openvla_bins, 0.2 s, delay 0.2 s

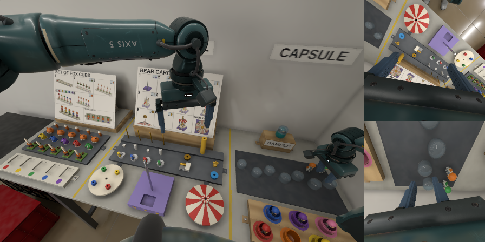R 555 210 587, 24 74 63, -5 -63 77, 35. L 10 11 404, 0 77 64, -98 11 -13, 110. Base. Head -10 40. Camera 630, 0 -77 -64

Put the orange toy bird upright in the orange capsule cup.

136 120 144 128 130 131 82 128 128 128 128 128 128 255 128 128 128 128 128
